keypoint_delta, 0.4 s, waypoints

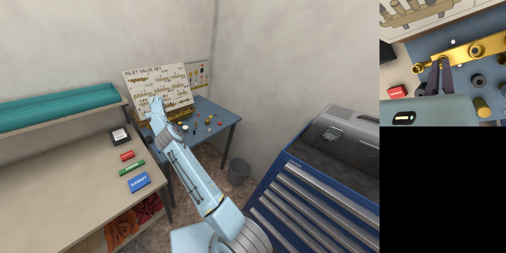R -246 535 773, -24 87 44, 87 -1 49, 7. Head -13 38. Camera 1461, 0 62 78, 100 0 0

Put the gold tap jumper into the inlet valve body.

R500516500506500502494500495 E500499
